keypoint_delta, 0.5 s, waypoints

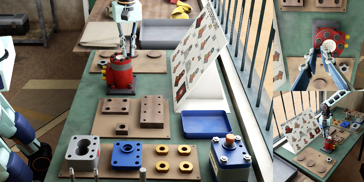R -43 559 1169, 0 100 1, -97 0 -23, 14. Base. Camera 1527, -1 53 85, 100 2 0

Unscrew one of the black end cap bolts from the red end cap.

R500500501506499503495499494 B500500500
